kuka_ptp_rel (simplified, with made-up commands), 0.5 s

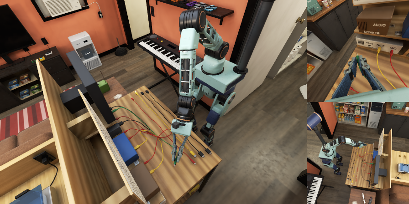R joints -3 42 22 116 -5 -23 -16, 609 279 152, 62 43 -65, 57 -82 0, 10. Torso joints 428. Base. Camera 800 487 889, -32 -58 -74, -80 59 -11

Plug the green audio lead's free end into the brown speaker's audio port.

PTP_REL {A1 -21.96, A2 -5.75, A3 -18.53, A4 -0.30, A5 33.72, A6 0.67, A7 -4.98}
GRIP(0.4)
